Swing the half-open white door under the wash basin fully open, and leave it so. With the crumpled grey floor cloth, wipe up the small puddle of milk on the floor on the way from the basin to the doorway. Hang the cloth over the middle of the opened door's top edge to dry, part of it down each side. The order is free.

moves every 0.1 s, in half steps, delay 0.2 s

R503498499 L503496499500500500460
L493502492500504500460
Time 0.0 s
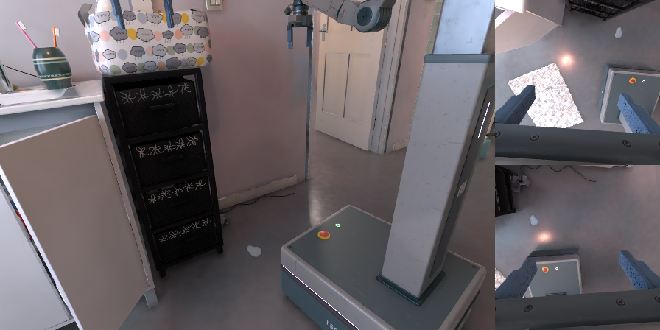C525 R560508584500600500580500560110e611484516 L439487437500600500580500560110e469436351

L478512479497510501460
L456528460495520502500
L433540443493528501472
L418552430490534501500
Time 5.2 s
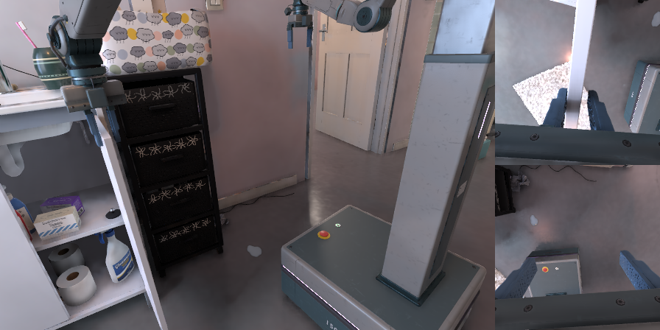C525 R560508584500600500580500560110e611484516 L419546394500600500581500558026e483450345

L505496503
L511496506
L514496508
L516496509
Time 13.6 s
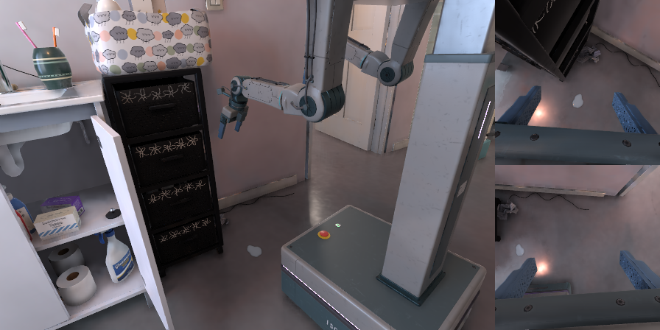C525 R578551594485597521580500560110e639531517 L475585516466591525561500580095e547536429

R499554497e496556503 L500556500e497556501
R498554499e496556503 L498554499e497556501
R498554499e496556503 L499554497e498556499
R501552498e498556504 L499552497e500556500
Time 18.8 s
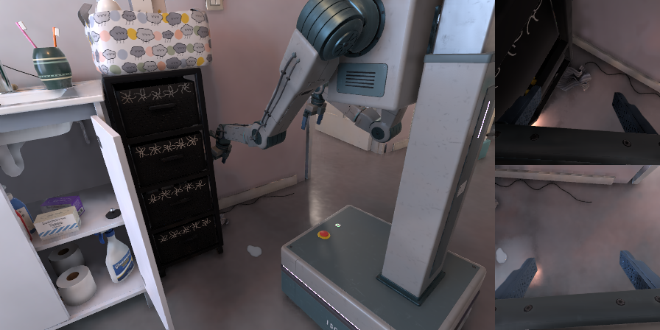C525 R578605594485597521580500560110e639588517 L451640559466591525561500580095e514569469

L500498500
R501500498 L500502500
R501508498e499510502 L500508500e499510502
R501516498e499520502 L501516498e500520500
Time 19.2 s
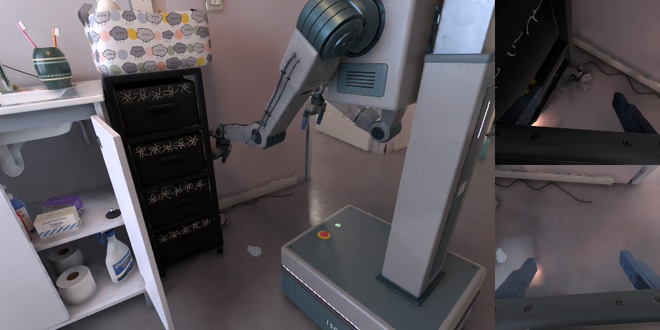C525 R578605594485597521580500560110e639588517 L451640559466591525561500580095e514569469

R501526498e498530504 L501526498e500532500
R500534500e498536504 L501534498e500538500
R500542500e496546503 L501542498e499544502
R501552498e497552501 L501550498e499550502
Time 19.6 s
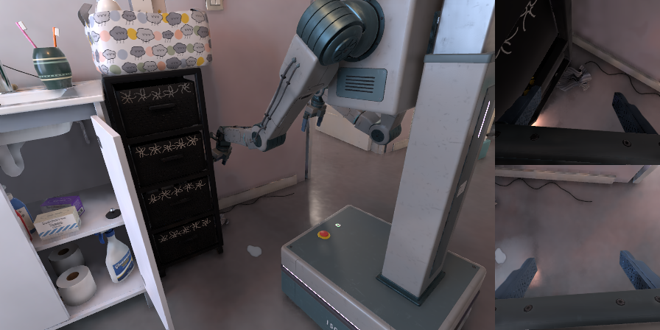C525 R578609594485597521580500560110e639591517 L451643559466591525561500580095e514571469

R499560497e498556499 L501560498e496552503
R499566497e499558497 L500564500e495552504
R498566499e499558497 L500566500e495552504
R500560500e500558500 L498560499e496554503
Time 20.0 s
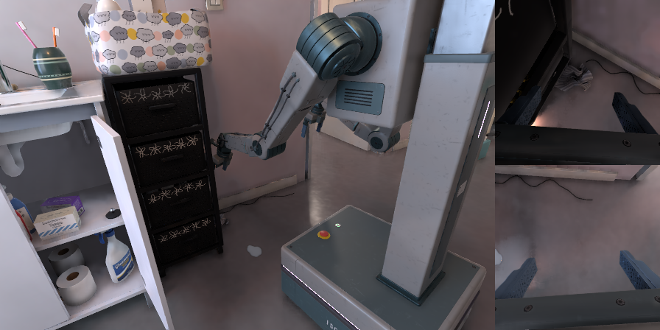C525 R578618594485597521580500560110e639599517 L451652559467591525561500580095e514579469

R500556500e499558502 L499556497e497556501
R501552498e499556502 L499554497e499556502
R501552498e499556502 L501554498e499554502
R501554498e499556502 L501556498e499554502
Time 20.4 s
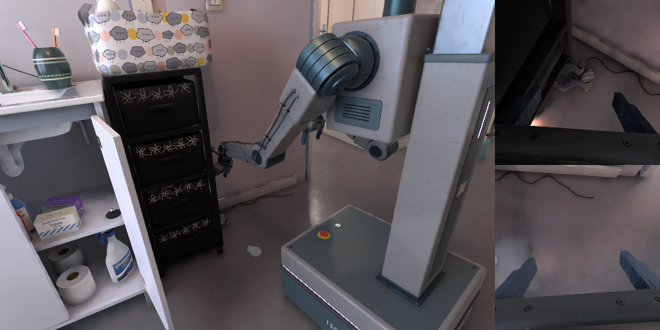C525 R578628594485597521580500560110e639608517 L451662559466591525561500580095e514588470

R501554498e499556502 L500552500e499554502
R500556500e497556501 L500554500e499554502
R500554500e496556503 L500552500e499554502
R498556499e497556501 L500556500e499554502
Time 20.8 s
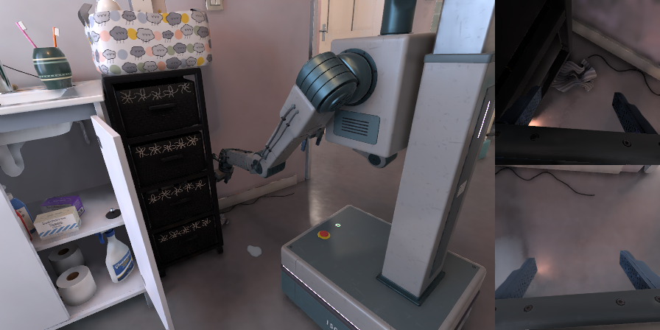C525 R578637594485597521580500560110e639617517 L451672559466591525561500580095e514597470

R499554497e497556501 L501554498e499556502
R499552497e499556502 L501554498e499556502
R501554498e499556502 L501554498e499556502
R500554500e499556502 L500554500e499556502
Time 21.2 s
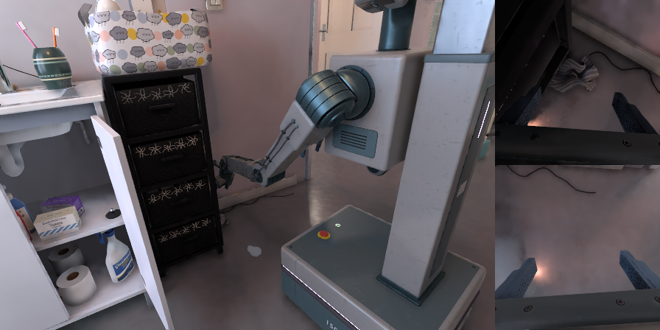C525 R578646594485597521580500560110e639626517 L451681559466591525561500580095e514606470

R500556500e499558502 L500556500e499556502
R500554500e499558502 L500554500e499558502
R501556498e499558502 L501556498e499558502
R501554498e499558502 L501554498e500558500
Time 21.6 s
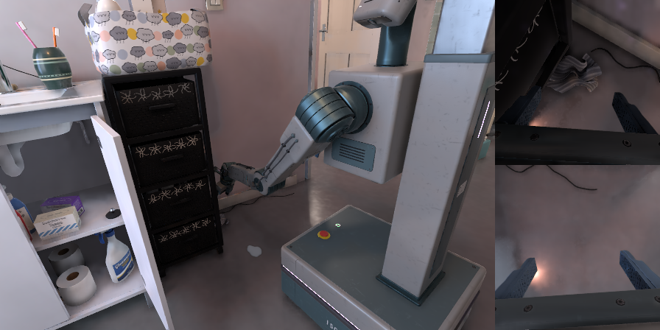C525 R578655594485597521580500560110e639635517 L451690559466591525561500580095e514615470

R501556498e499558502 L501556498e499556502
R500556500e499558502 L500556500e499556502
R500558500e499558502 L500558500e499556502
R500556500e499558502 L500556500e499556502
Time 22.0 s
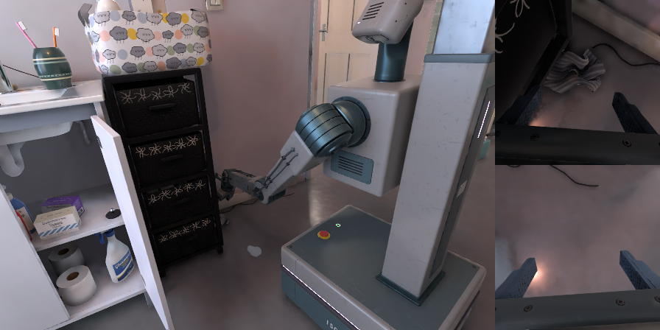C525 R578665594485597521580500560110e639645517 L451699559466591525561500580095e514625470

R500554500e499558502 L500556500e499556502
R500556500e497558501 L500556500e499556502
R498554499e497558501 L500554500e500558500
R499556497e497558501 L500554500e500558500
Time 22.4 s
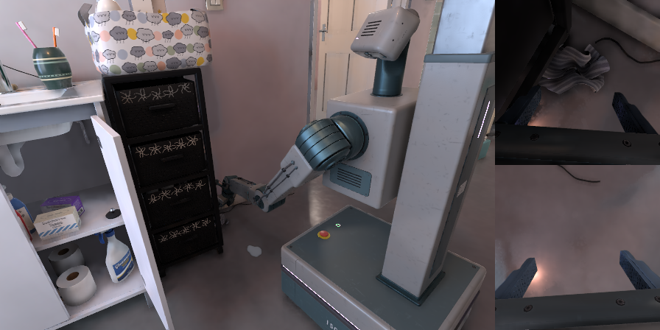C525 R578674594485597521580500560110e639654517 L451709559466591525561500580095e514634470

R499556497e499558502 L501556498e500558500
R501556498e500558500 L501556498e500558500
R500556500e499558502 L501556498e500556500
R500554500e499556502 L498554499e500556500
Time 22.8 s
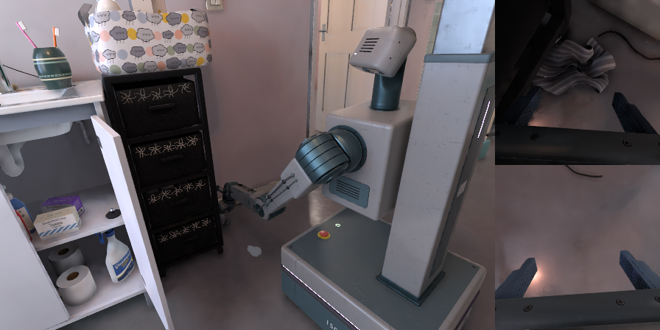C525 R578683593485597521580500560110e639664517 L451718559466591525561500580095e514643470

R500550500e498556504 L500552500e500556500
R500546500e498556504 L500546500e501558498
R500538500e499550506 L500538500e503556499
R500530500e498540504 L500530500e501544498
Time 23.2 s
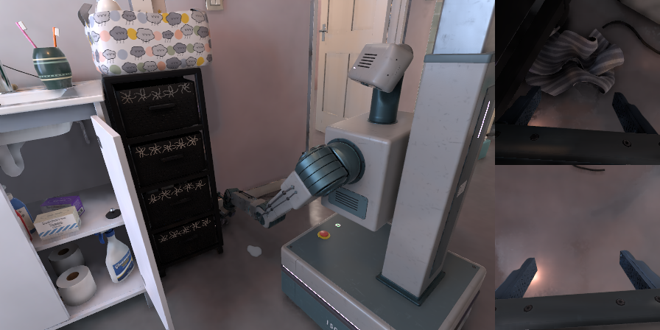C525 R578692594485597521580500560110e639673517 L451727559466591525561500580095e514653470

R500520500e498526504 L500520500e500528500
L500510500
hold
hold
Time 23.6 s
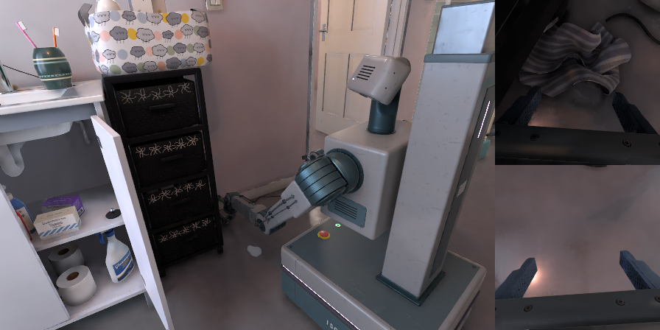C525 R578697594485597521580500560110e639680518 L451732559466591525561500580095e514661469

R501500498
hold
hold
hold
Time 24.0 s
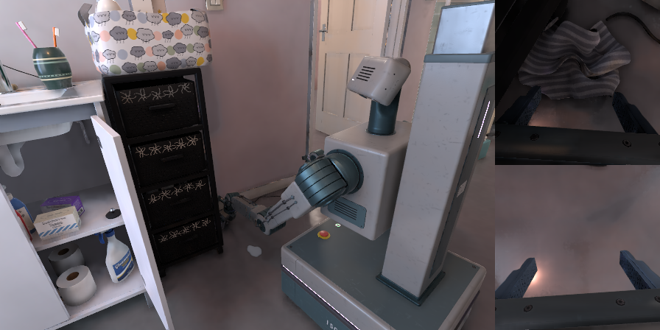C525 R578698594485597521580500560110e639681518 L451732559466591525561500580095e514661470

hold
hold
L498502499
L498508499
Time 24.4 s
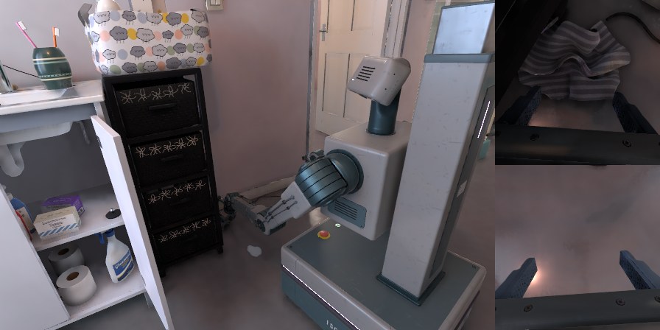C525 R578698593485597521580500560110e639681518 L451732559466591525561500580095e514661470

L498512499
L500512500
L500512500
L499512502
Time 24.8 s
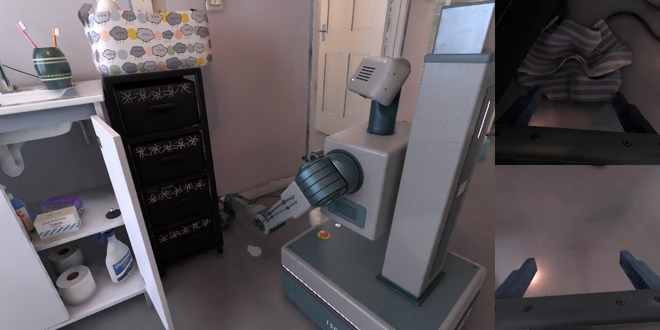C525 R578698593485597521580500560110e639681518 L451734559466591525561500580095e514661470

L498514499
L497514501
L497512501
L499512502
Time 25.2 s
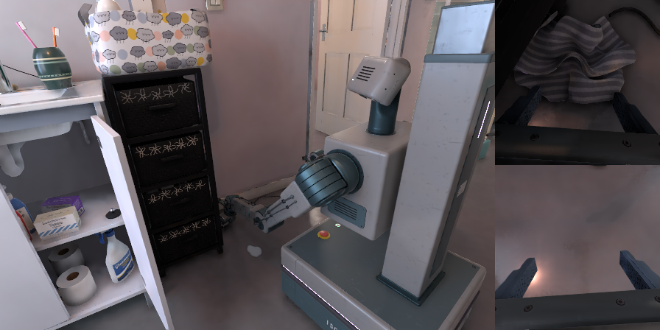C525 R578698593485597521580500560110e639681518 L451736559466591525561500580095e513660471

L500512500
L501514498
L501514498
L501516498
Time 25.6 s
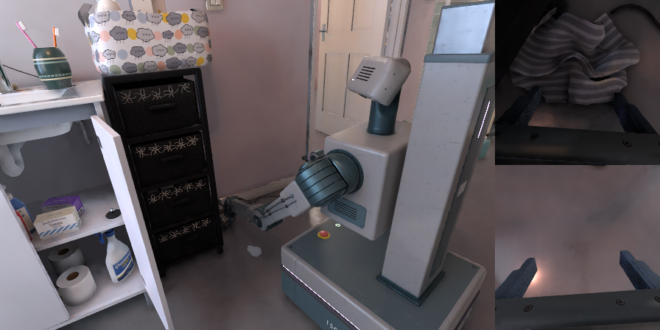C525 R578698593485597521580500560110e639681518 L451739560466591525561500580095e511658472

L500498500
L501498498
hold
hold
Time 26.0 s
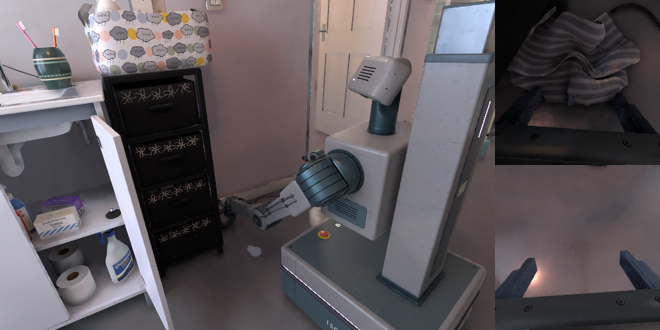C525 R578698593485597521580500560110e639681517 L451739560467591526561500579095e511657472

hold
hold
L500498500500500500490
L500498500500500500490
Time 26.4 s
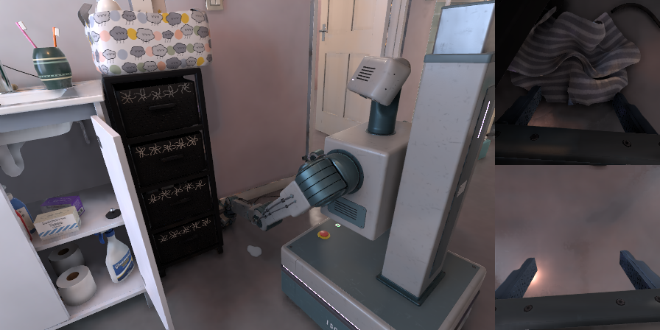C525 R578698594485597521580500560110e639681518 L451739560466591525561500580095e511658472

L500498500500500500490
hold
hold
L501498498500500500490
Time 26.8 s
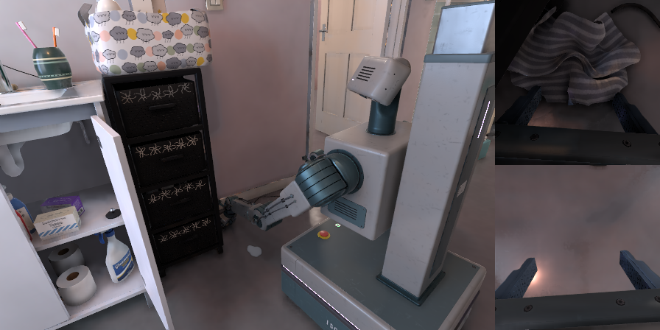C525 R578698594485597521580500560110e639681518 L451739560467591525561500579087e511658472

L501498498502500501490
L501498498502500501490
L500498500500500500490
L500498500500500500490
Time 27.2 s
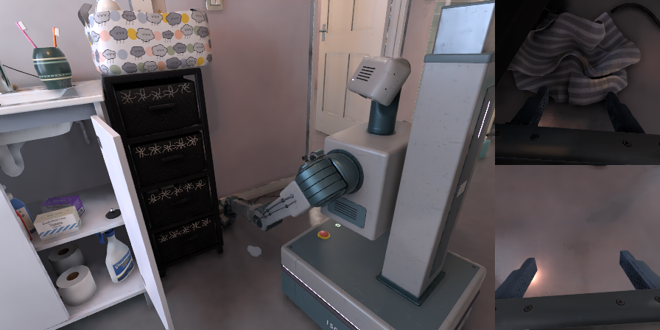C525 R578698593485597521580500560110e639681518 L451739560466591526561500580066e511658472

L500498500500500500490
L500498500500500500490
L500498500500500500490
L500498500500500500490
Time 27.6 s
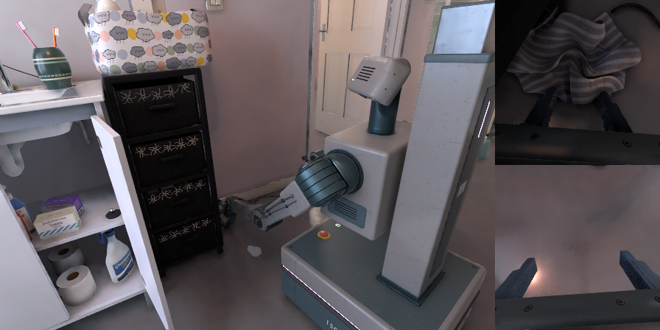C525 R578698593485597521580500560110e639681518 L451739560466591526561500579046e512658472

L501498498500500500490
L499498497500500500490
L499498497500500500490
L500498500500500500490
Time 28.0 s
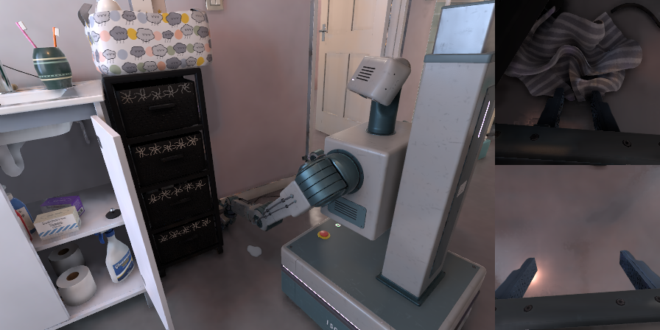C525 R578698593485597521580500560110e639681518 L451739560466591525561500579026e512658472

L500498500500500500490
L500498500500500500492
L500498500500500500493
L500498500500500500495
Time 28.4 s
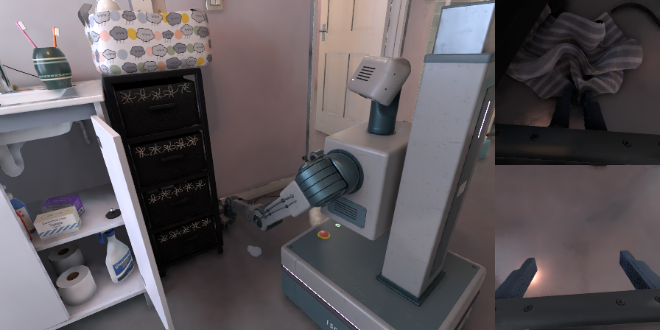C525 R578698593485597521580500560110e639681518 L451739560466591525561500579006e512658472

hold
hold
hold
hold
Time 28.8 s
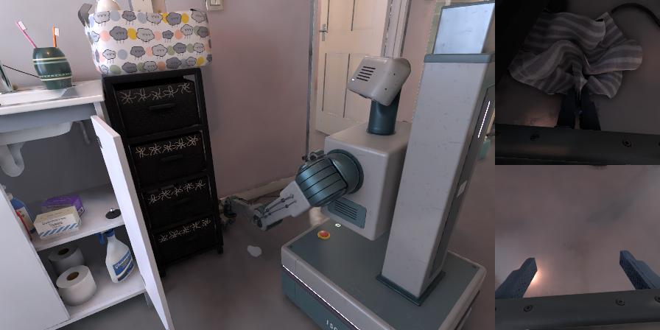C525 R578698593485597521580500560110e639681518 L451739560466591525561501579005e511658472

hold
hold
hold
hold
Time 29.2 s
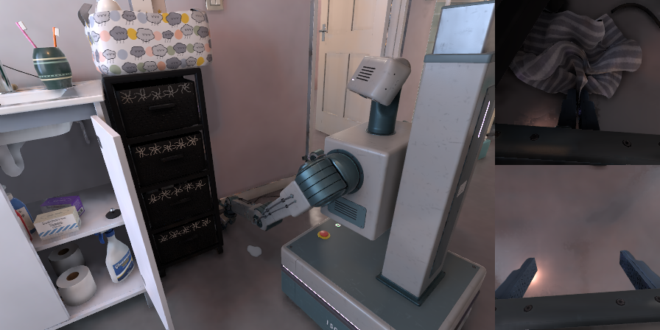C525 R578698593485597521580500560110e639681518 L451739560466591525561501579003e511658472

R500496500
R500490500e500492500 L501492498e498494499
R500478500e500482500 L501480498e498482499
R500464500e498466499 L500464500e498466499
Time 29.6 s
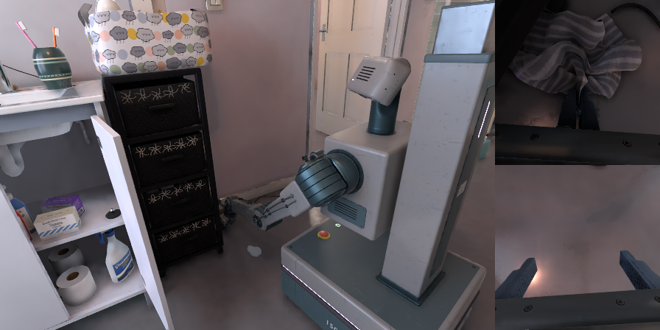C525 R578698593485597521580500560110e639681518 L451739560466591525561501579003e511658472

R500450500e499454502 L500448500e500454500
R500436500e498446504 L500436500e502450496
R501430498e498444504 L500430500e503450495
R501434498e498444504 L501434498e502450496
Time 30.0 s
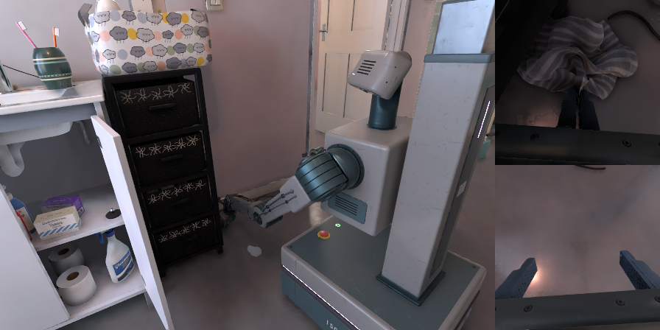C525 R578692594485597521580500560110e639677518 L451733560466591525561501579003e512654472

R501442498e498446499 L501442498e500446500
R500444500e498446499 L500444500e499444502
R500446500e498446499 L500446500e497444501
R500444500e498446499 L500442500e499446502
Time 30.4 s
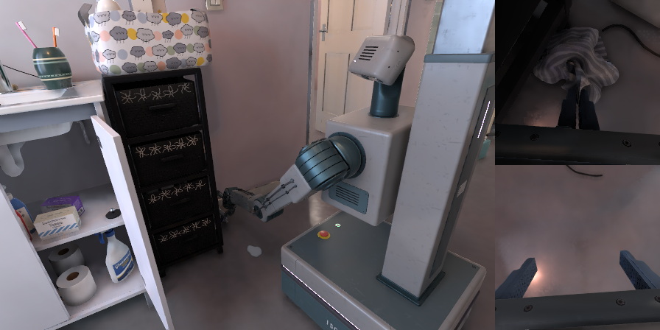C525 R578682593485597521580500560110e639668518 L451724560466591525561501579003e512646471

R500444500e498446499 L500444500e497444501
R500442500e498446499 L500442500e500444500
R500444500e498446499 L500444500e497444501
R500444500e498446499 L500444500e497444501
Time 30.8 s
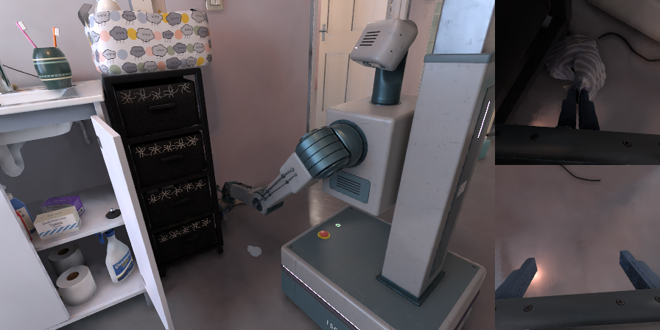C525 R578674594485597521580500560110e638659518 L451715560466591525561501579003e512638471

R501446498e498446499 L501444498e497444501
R501444498e498444499 L501442498e498444499
R501444498e498444499 L501442498e497442501
R500442500e498444499 L501444498e497442501
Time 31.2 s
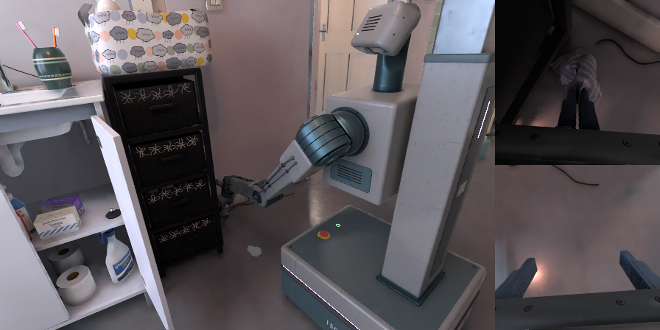C525 R578665594485597521580500560110e638651518 L451706560466591525561501579003e512629471

R500444500e498444499 L500444500e496442503
R500448500e498446499 L500448500e496440503
R500458500e500448496 L500456500e492438507
R499472497e500464496 Le493454505
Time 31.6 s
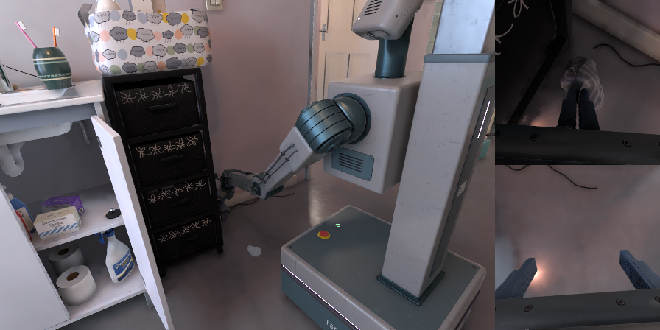C525 R578657594485597521580500560110e639642518 L451698560466591525561501579003e512620471

Re500480496 L501484498
L501494498
R500494500
hold
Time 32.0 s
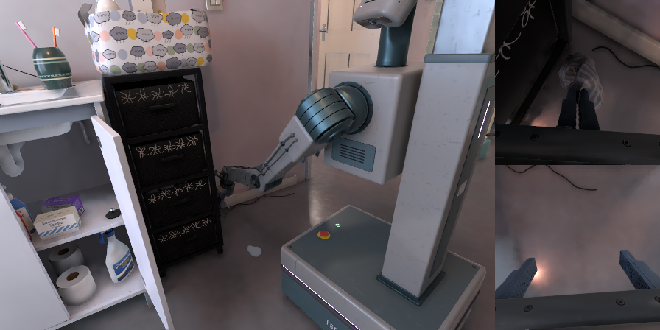C525 R578653593485597521580500560110e639636517 L451694560466591525561501579003e512613472

hold
hold
hold
hold
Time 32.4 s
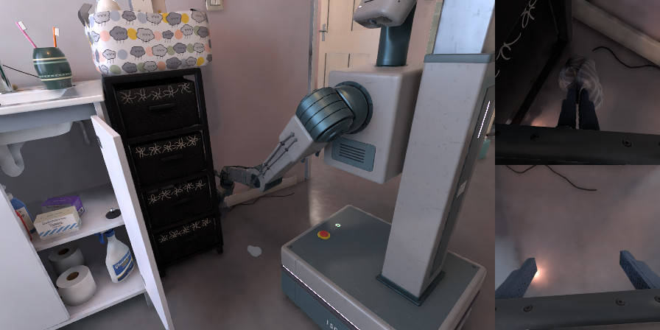C525 R578653594485597521580500560110e639635517 L451694560466591525561501579003e511612472

hold
hold
hold
hold
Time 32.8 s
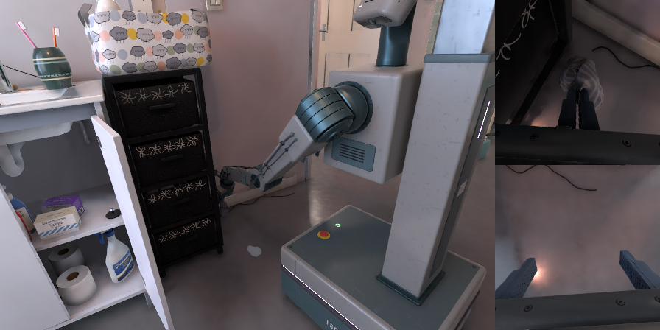C525 R578653594485597521580500560110e639635518 L451694560466591525561501579003e511612472

hold
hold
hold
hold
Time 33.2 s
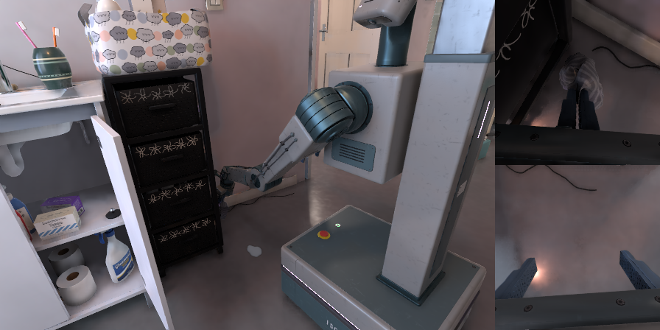C525 R578653594485597521580500560110e639635518 L451694560466591525561501579003e511612472

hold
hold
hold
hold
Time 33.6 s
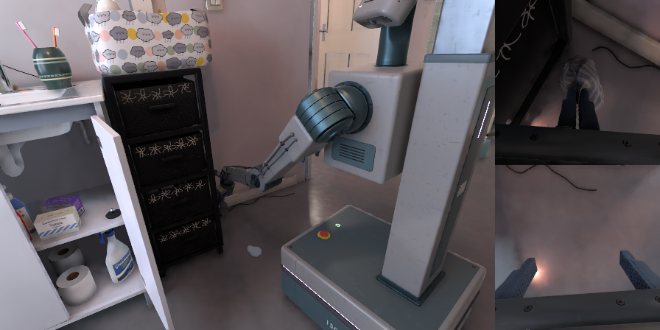C525 R578653594485597521580500560110e639635518 L451694560466591525561501579003e511612472

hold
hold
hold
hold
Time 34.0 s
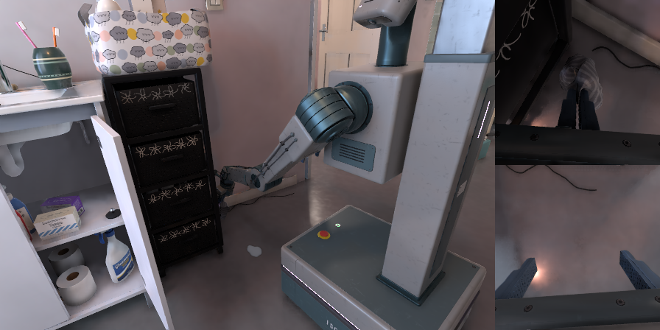C525 R578653594485597521580500560110e639635518 L451694560466591525561501579003e511612472

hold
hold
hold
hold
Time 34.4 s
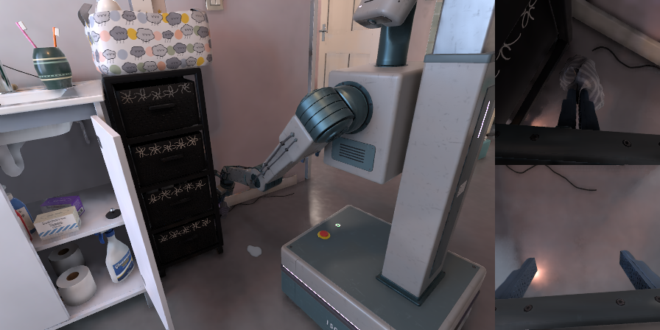C525 R578653594485597521580500560110e639635518 L451694560466591525561501579003e511612472

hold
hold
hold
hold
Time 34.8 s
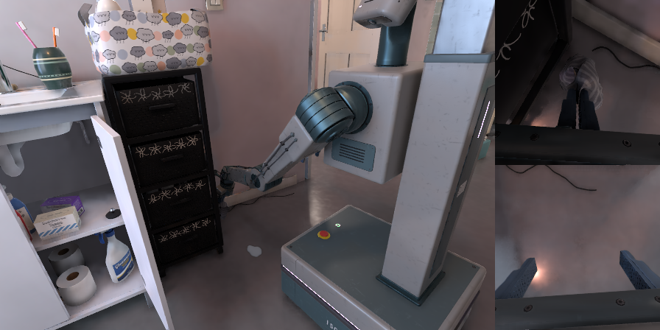C525 R578653594485597521580500560110e639635518 L451694560466591525561501579003e511612472

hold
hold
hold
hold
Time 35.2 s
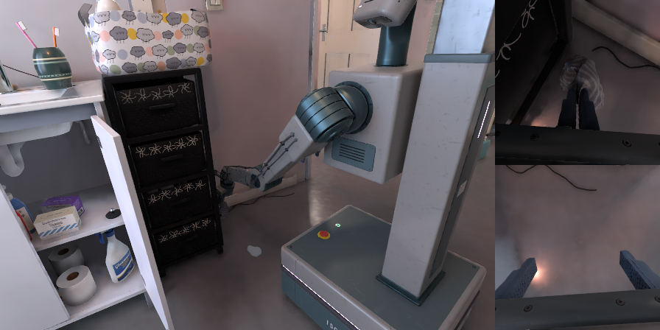C525 R578653594485597521580500560110e639635518 L451694560466591525561501579003e511612472

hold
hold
L519496490500500496500
L541496479499500493500
